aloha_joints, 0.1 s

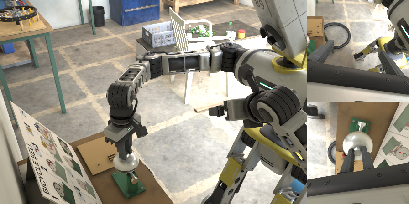R joints 88 29 -77 74 -95 101 -66, 538 -169 985, 0 0 -100, 94 34 0, 19. L joints 75 33 -39 110 -55 90 -30, 315 34 1169, -34 -73 -60, -91 42 0, 110. Torso joints 391. Camera 851 434 1621, -48 -68 -56, -81 58 -1
[1.311, 0.580, -0.686, 1.916, -0.956, 1.567, -0.522, 1.00, 1.534, 0.509, -1.339, 1.286, -1.667, 1.764, -1.158, 0.17, 0.391]

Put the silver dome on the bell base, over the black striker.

[1.311, 0.580, -0.686, 1.915, -0.957, 1.567, -0.522, 1.00, 1.526, 0.507, -1.329, 1.286, -1.676, 1.770, -0.714, 0.14, 0.391]
